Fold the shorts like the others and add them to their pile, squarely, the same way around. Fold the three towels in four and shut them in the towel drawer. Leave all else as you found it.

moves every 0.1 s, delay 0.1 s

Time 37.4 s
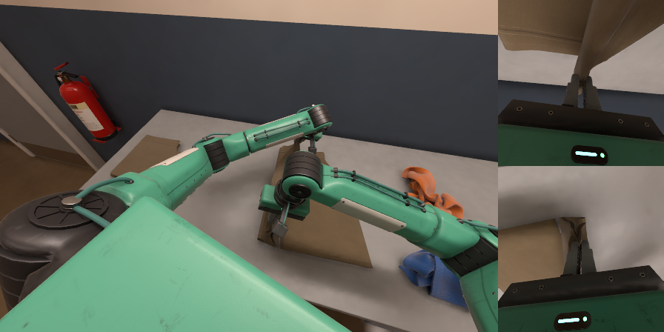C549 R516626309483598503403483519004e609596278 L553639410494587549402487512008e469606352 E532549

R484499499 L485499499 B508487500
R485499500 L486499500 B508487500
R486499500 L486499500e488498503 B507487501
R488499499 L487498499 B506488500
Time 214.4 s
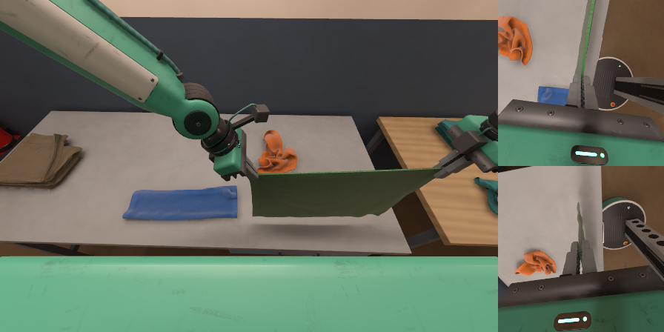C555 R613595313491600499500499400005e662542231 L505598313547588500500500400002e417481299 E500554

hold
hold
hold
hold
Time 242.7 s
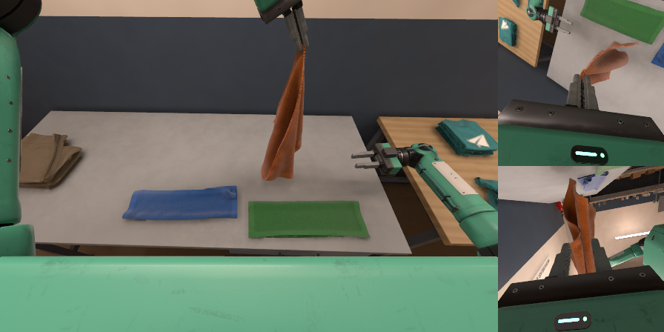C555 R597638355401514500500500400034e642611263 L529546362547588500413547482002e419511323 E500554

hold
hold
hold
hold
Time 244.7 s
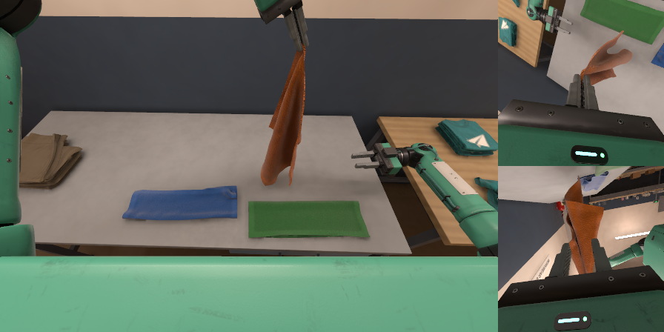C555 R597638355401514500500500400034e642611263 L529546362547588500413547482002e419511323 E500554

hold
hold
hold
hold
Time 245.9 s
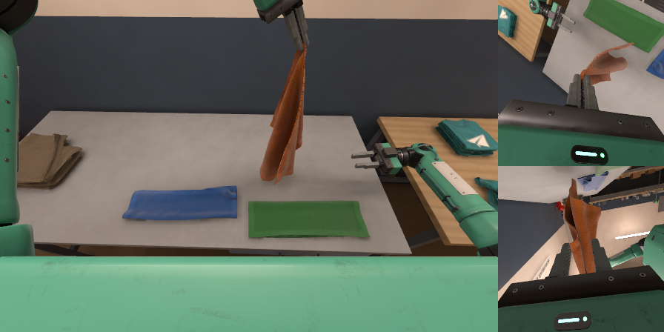C555 R597638355401514500500500400034e642611263 L529545362548588500417546468002e419510323 E500554

L499498498495492500500
L499498498496492499500
L499498498496492499500
L498498499496492499500
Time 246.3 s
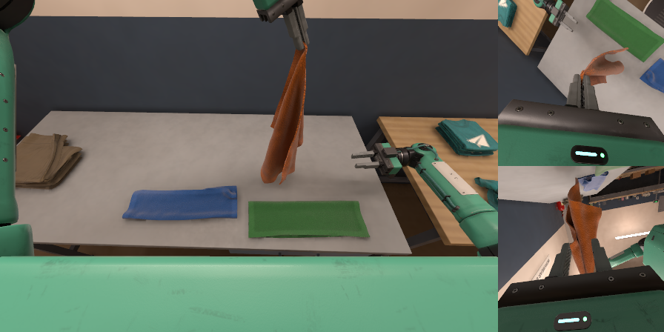C555 R597638355401514500500500400034e642611263 L529545362549587500421544457002e419510323 E500554

L498498499495492500500
L498498499495492500500e503496498
L499498499496492499500
L499498498496492499500
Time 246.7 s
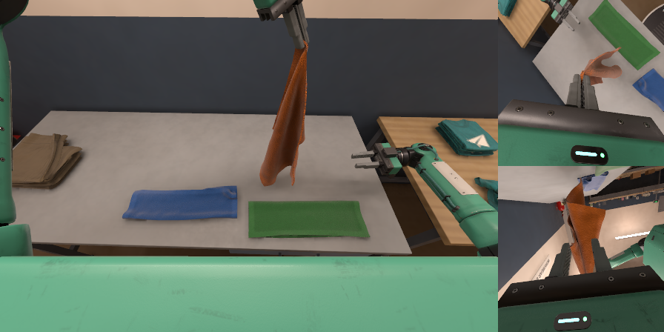C555 R597638355401514500500500400034e642610263 L529545362549587499428540443002e419508321 E500554

L498498498496492500500
L498498499496492500500
L499498499496492499500
L499499498495491499500
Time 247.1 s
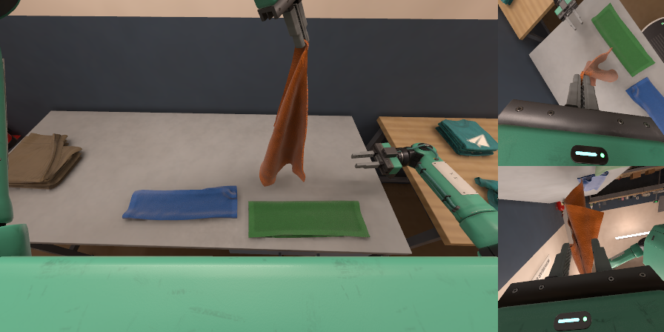C555 R597638355401514500500500400034e642610263 L529544362550587500434537434002e419507321 E500554

L498499498495492499500
L498498498495492499500
L499498499495492499500
L499498499496492498500
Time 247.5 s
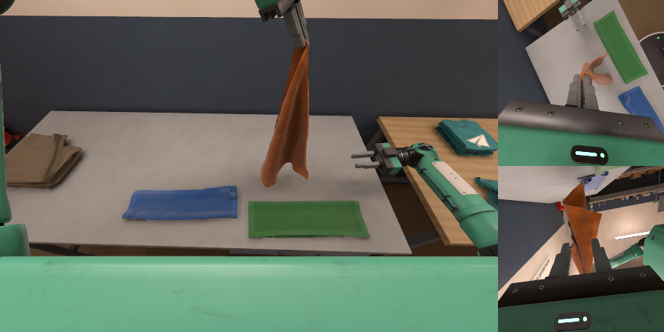C555 R597638355401514500500500400034e642610263 L529544362551586499445532423002e419506320 E500554

L499498498496493498500
L498498498495493499500
L498498498495492499500
L499498499495492499500e501497499
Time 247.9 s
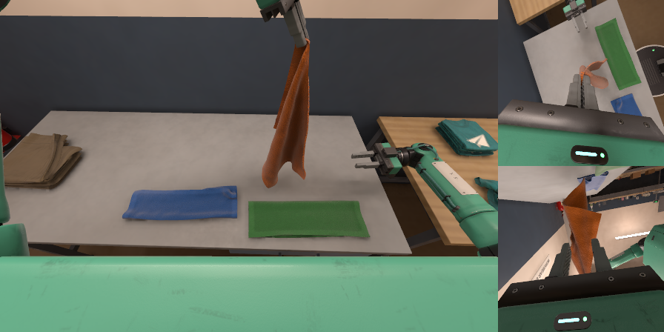C555 R597638355401514500500500400034e642610263 L529544362552585499453528416002e418506320 E500554

L499498499495492499500
L499498498495492498500
L498499498496492498500
L498498499496492499500
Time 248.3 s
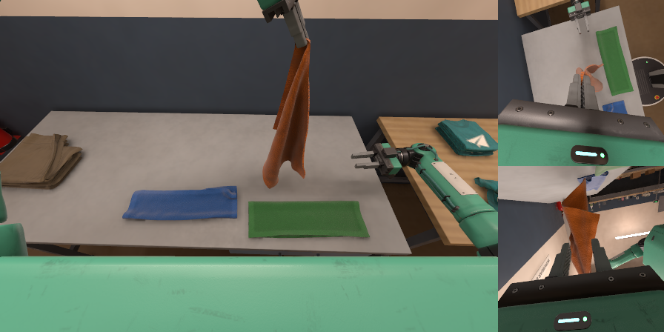C555 R597638355401514500500500400034e642611263 L530544362554584499464523410002e417505319 E500554

L498498499495493499500
L499498499495493499500
L499499499495492498500
L499498498495492498500
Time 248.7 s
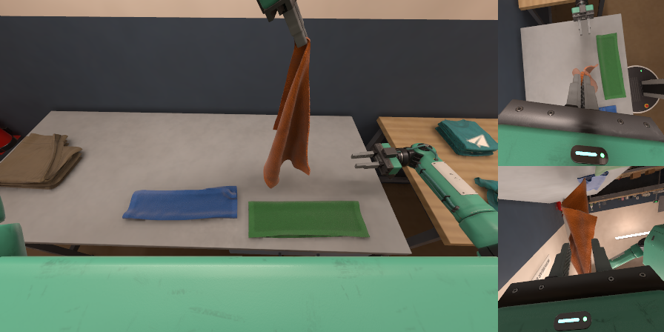C555 R597638355401514500500500400034e642611263 L530544362556583499476516404002e416504319 E500554

L498498498495492499500
L498498498496493499500
L498499498498495499500
L498499499
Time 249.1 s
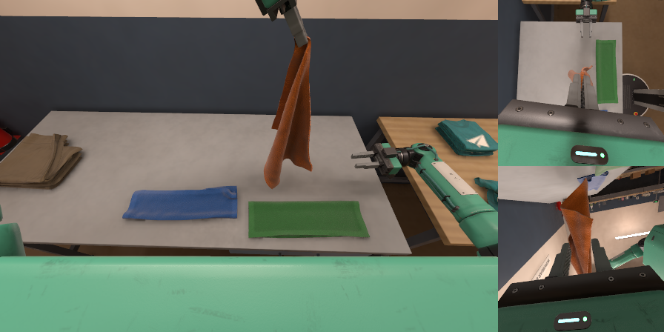C555 R597638355401514500500500400034e642611263 L529543362557582500485511402002e415503318 E500554

hold
hold
hold
hold
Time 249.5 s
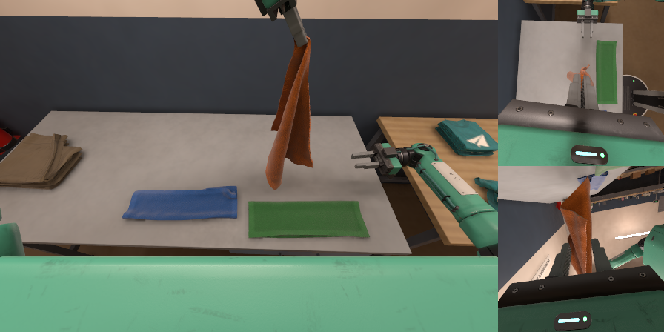C555 R597638355401514500500500400034e642611263 L529543362557582500486511402002e415503318 E500554

hold
hold
hold
hold
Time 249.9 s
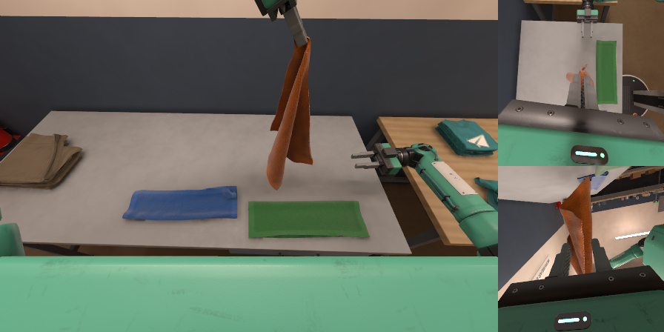C555 R597638355401514500500500400034e642611263 L529543362557582500486511402002e415503318 E500554

hold
hold
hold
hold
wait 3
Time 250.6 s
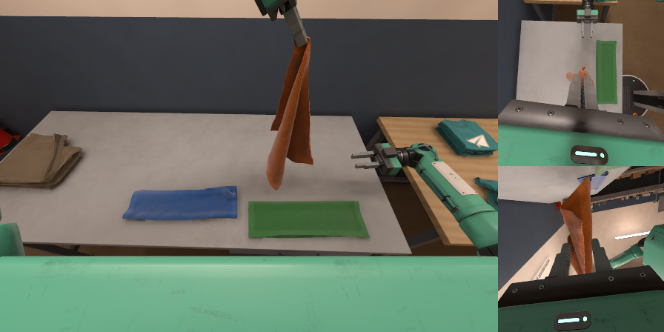C555 R597638355401514500500500400034e642611263 L529543362557582500486511402002e415503318 E500554

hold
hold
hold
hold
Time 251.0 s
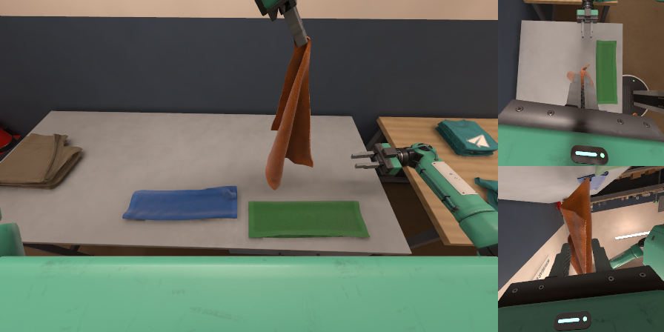C555 R597638355401514500500500400034e642611263 L529543362557582500486511402002e415503318 E500554

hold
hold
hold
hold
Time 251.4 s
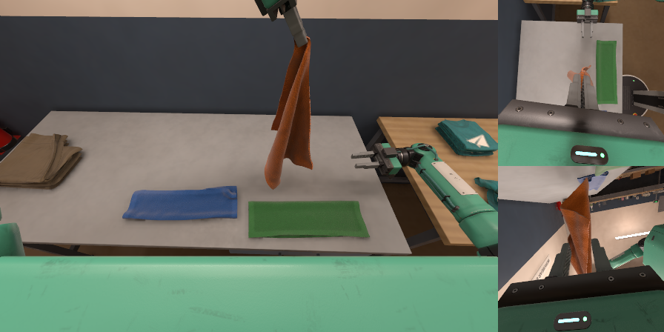C555 R597638355401514500500500400034e642611263 L529543362557582500486511402002e415503318 E500554

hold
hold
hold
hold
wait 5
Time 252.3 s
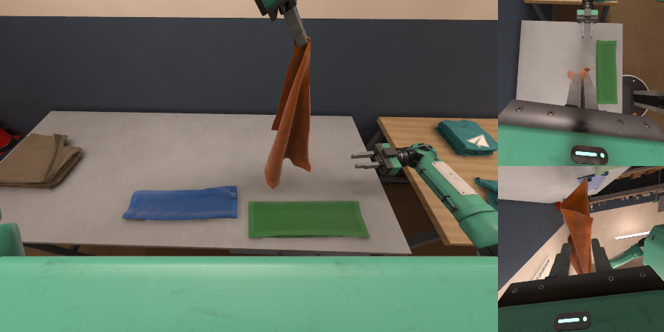C555 R597638355401514500500500400034e642611263 L529543362557582500486511402002e415503318 E500554

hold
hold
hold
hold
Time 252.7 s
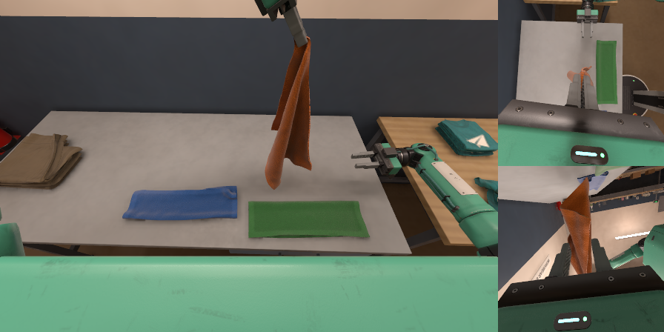C555 R597638355401514500500500400034e642611263 L529543362557582500486511402002e415503318 E500554

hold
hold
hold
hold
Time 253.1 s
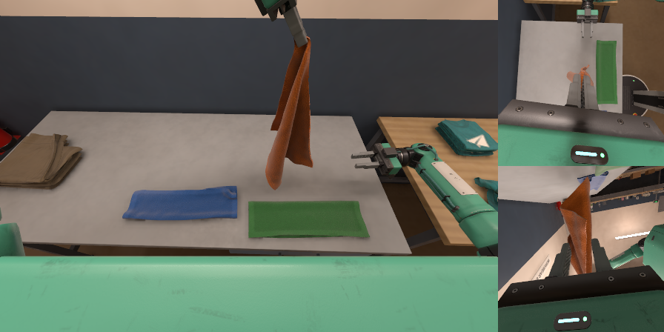C555 R597638355401514500500500400034e642611263 L529543362557582500486511402002e415503318 E500554

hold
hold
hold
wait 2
R484499497500504501500
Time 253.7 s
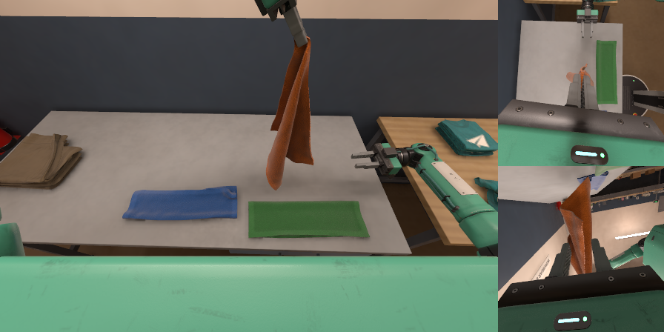C555 R597638355401514500500500400034e642611263 L529543362557582500486511402002e415503318 E500554

R469499495500509502500
R463499493501512502500
R464499493501512502500
R464499494500512503500
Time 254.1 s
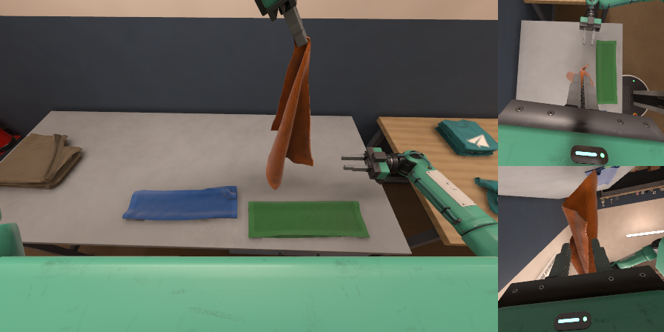C555 R583639353402511515485501401034e644613253 L529543362557582500486511402002e415503318 E500554

R464500495500512503500
R464500494501512502500
R466499494501511502500
R479498495500507501500
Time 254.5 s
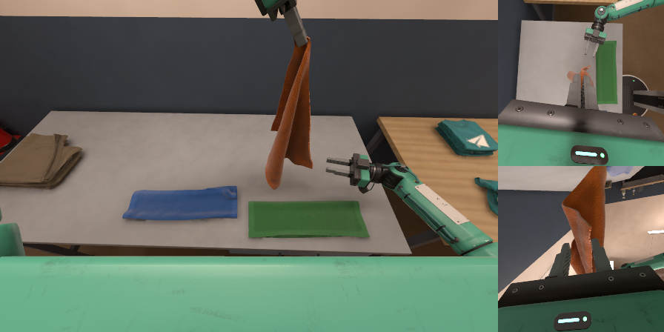C555 R568639351406507532468500405034e643616244 L529543363557582500486511402002e416503318 E500554

R492499497
hold
hold
hold
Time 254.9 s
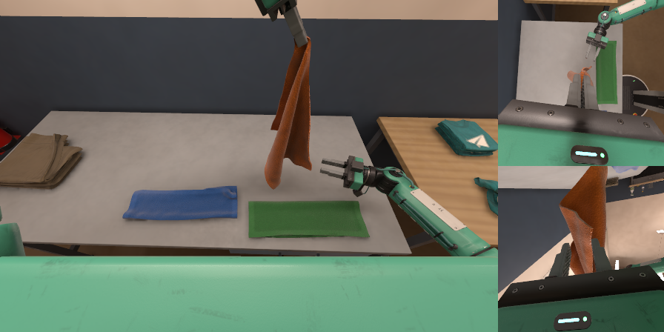C555 R566639351406507534466500406034e642616244 L530543363557582500486511402002e416503318 E500554

hold
hold
hold
hold
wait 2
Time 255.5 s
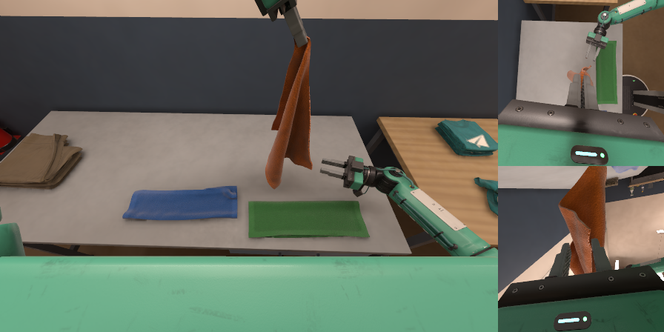C555 R566639351406507534466500406034e642616244 L529543363557582500486511402002e416503318 E500554

hold
hold
hold
hold
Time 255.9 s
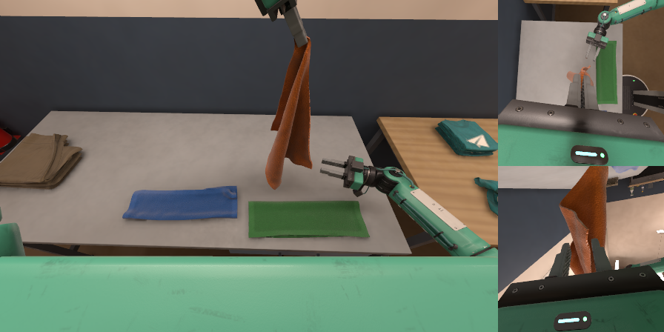C555 R566639351406507534466500406034e642616244 L529543363557582500486511402002e416503318 E500554

hold
hold
hold
hold
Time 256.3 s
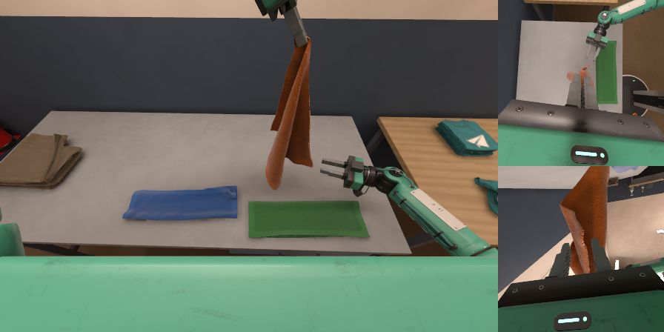C555 R566639351406507534466500406034e642616244 L529543363557582500486511402002e416503318 E500554

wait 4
R493500495501500500512
R487500491
R485500491
R485500493
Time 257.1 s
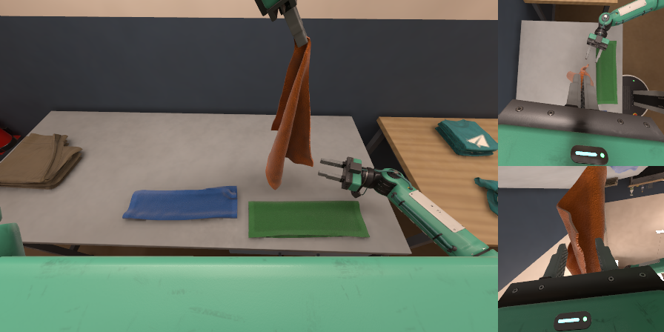C555 R563639348406507534466501406046e642617242 L529543363557582500486511402002e416503318 E500554

R486501497
R486500500500500501500
R485499503
R484500505
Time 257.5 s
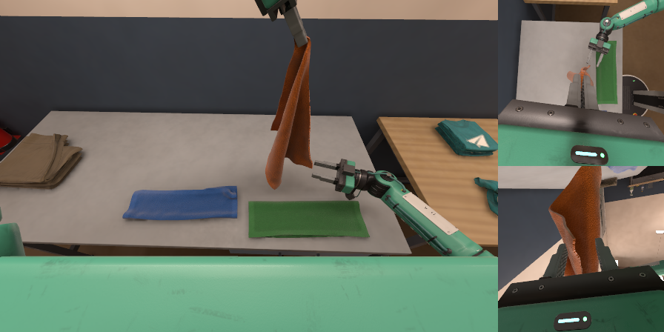C555 R558640348406507534466500406046e641619243 L529543363557582500486511402002e416503318 E500554

R484500507
R486500508
R491499506
hold
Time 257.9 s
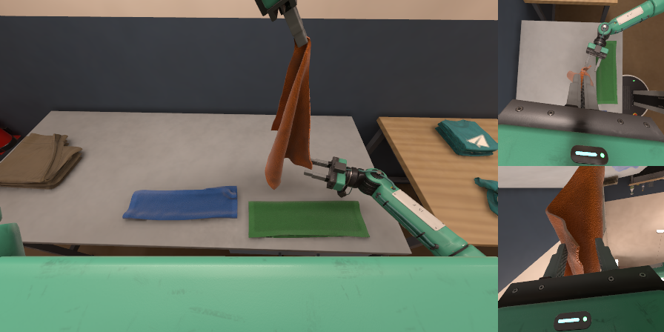C555 R552640351406506534466500406046e638622247 L529543363557582500486511402002e416503318 E500554

hold
hold
hold
R499499499500500499460
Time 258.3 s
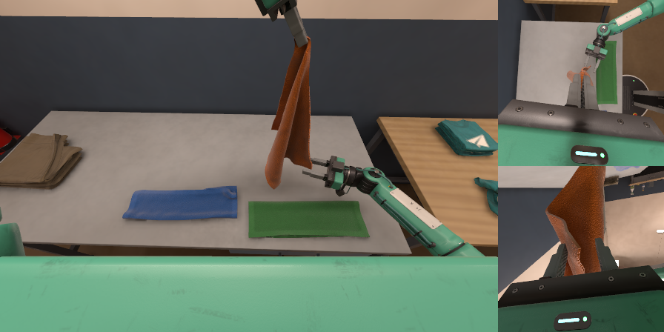C555 R551640352406506534466500406046e638622248 L530543362557582500486511402002e416503318 E500554

R499499499500500499460
R499499499500500500469
hold
hold
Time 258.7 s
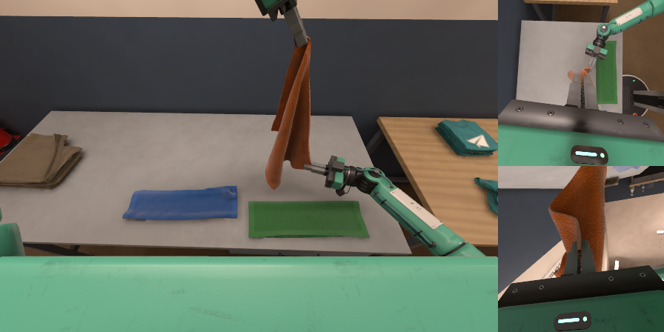C555 R551640352406507534466500406003e638622248 L530543363557582500486511402002e416503318 E500554

hold
hold
hold
hold
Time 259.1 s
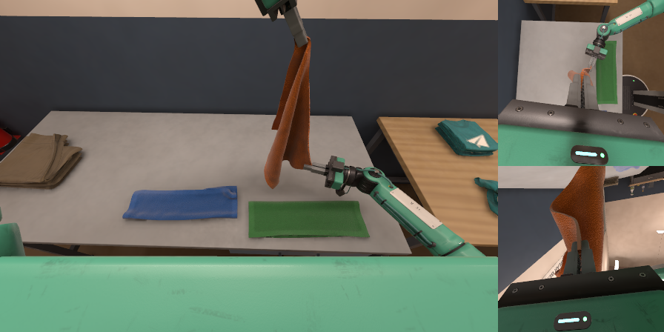C555 R551640352406507534466500406003e638622248 L530543363557582500486511402002e416503318 E500554

hold
hold
hold
hold
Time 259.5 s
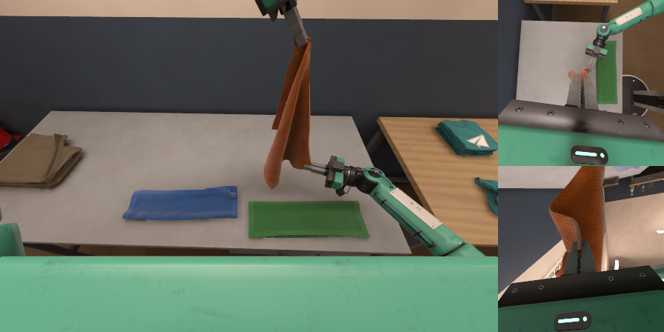C555 R551640352406507534466500406003e638622248 L530543363557582500486511402002e416503318 E500554

hold
hold
hold
hold
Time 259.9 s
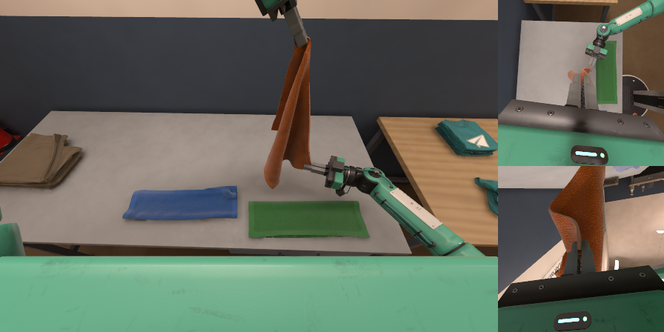C555 R551640352406507534466500406003e638622248 L530543363557582500486511402002e416503318 E500554

hold
hold
hold
hold
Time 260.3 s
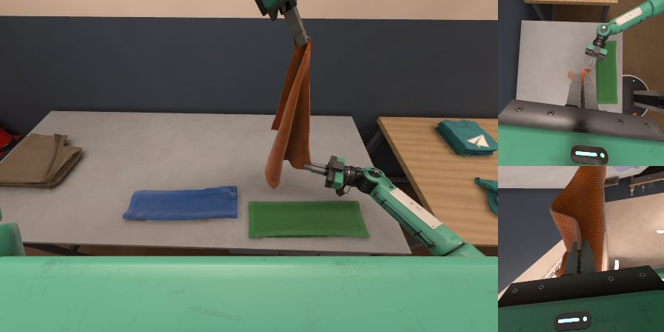C555 R551640352406507534466500406003e638622248 L530543363557582500486511402002e416503318 E500554

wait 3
R508494500499498494500e509488507 L494501498499500500500e498500499
R517490501497495488500e520473513 L489503497499499500500
R522488501496494485500 L486505497
R522489501496494485500 L486507497499499500500
